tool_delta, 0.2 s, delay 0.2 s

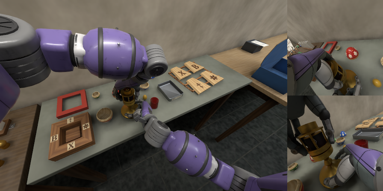R -58 459 312, -73 59 35, 43 -1 90, 47, tips 23 5 124, 19 90 125, 6 44 73, -10 41 65. L -68 362 318, 0 100 0, 97 0 -24, 52, tips 16 -12 125, 21 -79 125, 4 -80 126, -13 -72 121. Base. Head -10 49. Camera 1293, 0 75 66, 100 0 0

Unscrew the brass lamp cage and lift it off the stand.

R492499505501498501496t492503500i496497500m500500499r500500500 L500500500500500522507t499505500i500495500m500494500r500493500 B500500500
